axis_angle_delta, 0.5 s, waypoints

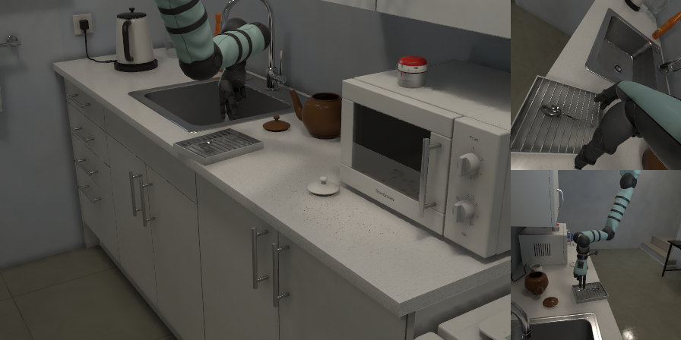R -303 332 100, 33 -8 -94, -91 25 -34, 94, tips 15 -9 124, 26 103 125, 5 96 126, -11 40 66, -27 37 59. Base. Camera 1316 -548 686, -80 47 -38, 52 86 -2

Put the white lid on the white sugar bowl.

position: 1.7 0.2 0.0; rotation: -0.03 0.28 -0.96 5.5; gripper: 9.4; thumb: 0.0 0.4 0.0; index: 0.0 -0.4 0.0; middle: 0.0 0.5 -0.1; ring: 0.0 0.0 0.0; little: 0.0 0.0 0.0
base: 0.0 0.0 0.0
